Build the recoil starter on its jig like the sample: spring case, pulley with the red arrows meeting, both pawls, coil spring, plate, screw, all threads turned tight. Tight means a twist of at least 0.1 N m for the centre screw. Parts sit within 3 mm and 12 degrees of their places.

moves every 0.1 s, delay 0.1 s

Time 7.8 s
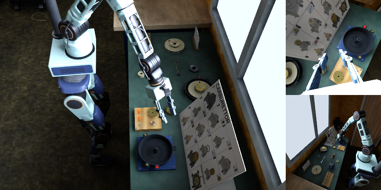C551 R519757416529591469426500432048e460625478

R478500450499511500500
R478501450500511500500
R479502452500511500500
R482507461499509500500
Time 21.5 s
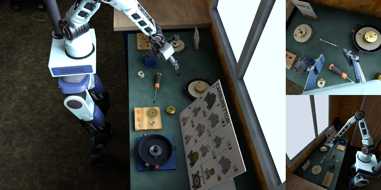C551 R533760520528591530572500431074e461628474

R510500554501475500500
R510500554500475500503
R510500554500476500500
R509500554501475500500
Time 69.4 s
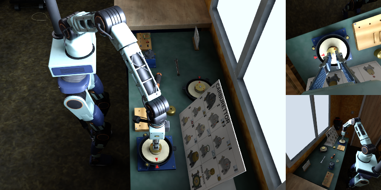C551 R508766391500600500479500598018e464648452

R500500500500447500500
R501500500500447500500
R500500500500447500500
R500500500500447500500e486502488
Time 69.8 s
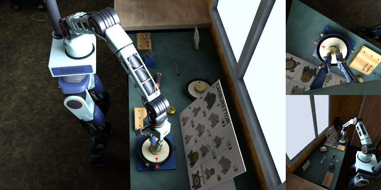C551 R507766391500600500410500544018e460648448

R500500500500447500500
R500500500500446500500
R500500501500446500500
R500500500499447500500
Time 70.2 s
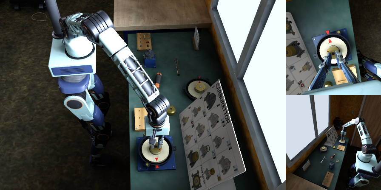C551 R508766391500600500403500476018e454649443

R499500500499447500500e486503490
R500500500500447500500
R500500500500447500500
R500500500500446500500
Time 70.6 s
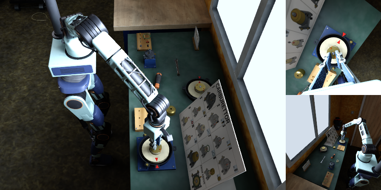C551 R507766391500600500450500413018e449651439

R500500500500447500500
R500500499499447500500
R500500500499447500500e487507490
R500500501500447500500
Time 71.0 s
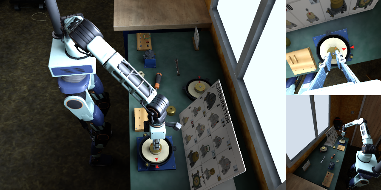C551 R507766391500600499527500404018e444654436

R500500500500447500500
R500500500499447500500
R500500500499447500500
R500500500500447500500
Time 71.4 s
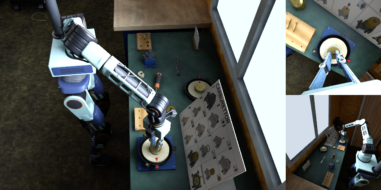C551 R507766391500600499588500452018e439657432

R500500500500446500500e488511491
R499500500500446500500
R499500500499447500500
R500500499499447500500
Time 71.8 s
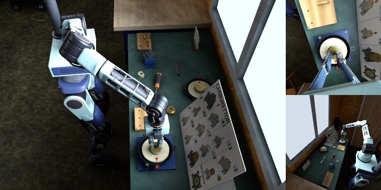C551 R507766391500600500592500540018e435661429

R500500500499447500500e491511493
R500501500500451500500
R500504500500469500500
R500506499
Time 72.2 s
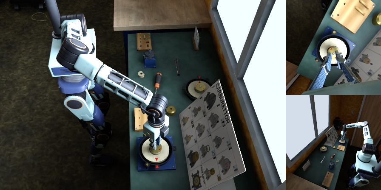C551 R507767391500600500557500582018e432665426

R501505500
R500502500500500500500
R500500500
hold
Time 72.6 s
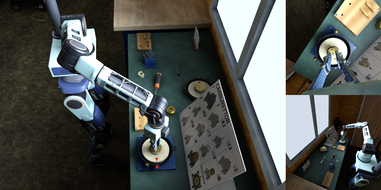C551 R507768391500600500556500583018e433666426

hold
hold
R500499500500500500482
hold
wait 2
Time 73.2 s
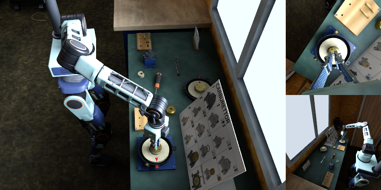C551 R507768391500600500555500583010e433666426

hold
hold
R500500500500504500500
R500500500500523500500
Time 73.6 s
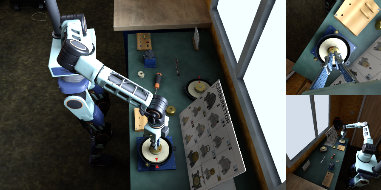C551 R507768391500600500557500582009e433666426

R500500500500543500500
R500500500501552500500e506492505
R500501500501554500500
R500501500501555500500
